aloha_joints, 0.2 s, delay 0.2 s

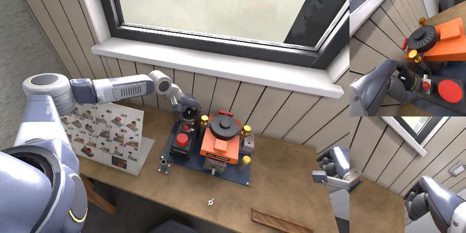R joints 98 67 -106 116 18 -37 53, 484 -365 188, 41 -6 -91, 91 -10 41, 0, tips 21 44 80, 17 48 125, 6 44 74, -10 40 66, -22 38 60. L joints 41 82 -101 80 95 -42 -16, 562 116 148, 0 -1 -100, -62 78 0, 51, tips 15 -14 124, 24 -81 126, 5 -79 125, -10 -43 56, -22 -42 51. Torso joints 620. Base. Camera 107 24 689, 61 21 -76, 32 -95 0
[0.722, 1.438, -1.764, 1.405, 1.650, -0.726, -0.287, 0.53, 0.015, -0.014, 0.124, 0.024, -0.081, 0.126, 0.005, -0.079, 0.125, -0.010, -0.043, 0.056, -0.022, -0.042, 0.051, 1.716, 1.178, -1.859, 2.024, 0.306, -0.646, 0.917, 0.00, 0.021, 0.044, 0.080, 0.017, 0.048, 0.125, 0.006, 0.044, 0.074, -0.010, 0.040, 0.066, -0.022, 0.038, 0.060, 0.620, 0.000, 0.000, 0.000]

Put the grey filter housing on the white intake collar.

[0.722, 1.438, -1.764, 1.405, 1.650, -0.727, -0.286, 0.68, 0.015, -0.005, 0.124, 0.024, -0.090, 0.126, 0.005, -0.089, 0.126, -0.010, -0.042, 0.058, -0.022, -0.041, 0.052, 1.716, 1.178, -1.859, 2.024, 0.306, -0.646, 0.917, 0.00, 0.021, 0.044, 0.080, 0.017, 0.048, 0.125, 0.006, 0.044, 0.075, -0.010, 0.040, 0.066, -0.022, 0.038, 0.060, 0.620, 0.000, 0.000, 0.000]
